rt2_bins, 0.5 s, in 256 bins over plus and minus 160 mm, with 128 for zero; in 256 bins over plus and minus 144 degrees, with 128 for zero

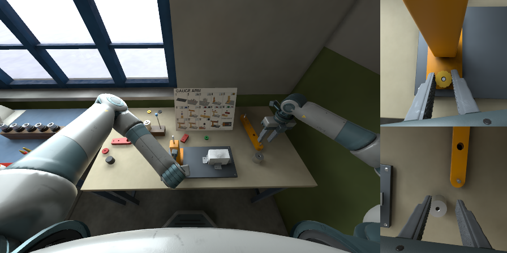R 532 -421 141, 0 0 -100, 2 -100 0, 46. L 398 75 37, 42 7 -91, 18 -98 1, 30. Base. Head 0 50. Camera 132 -3 737, 64 0 -77, 0 -100 0

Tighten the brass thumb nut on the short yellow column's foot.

0 128 128 128 128 128 128 164 130 130 127 128 128 88 202 128 128 128 128 128
